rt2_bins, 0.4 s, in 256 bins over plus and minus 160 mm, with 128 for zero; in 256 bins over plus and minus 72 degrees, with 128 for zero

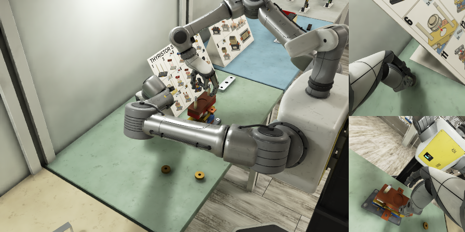R 493 -101 222, 0 0 -100, -100 -3 0, 68, tips 12 9 134, 25 93 136, 7 93 135, -11 44 72. L 742 -35 36, 0 0 -100, -92 40 0, 6, tips 16 -38 134, 26 -59 136, 7 -61 135, -11 -45 63. Base. Camera -81 903 987, 46 -64 -62, -81 -58 0

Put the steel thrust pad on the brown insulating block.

0 141 90 150 128 128 121 89 128 128 128 128 128 128 128 128 128 128 128 128 123 127 178 128 128 132 255 127 128 128 128 128 128 128 128 128 128 127 127 128 128 128
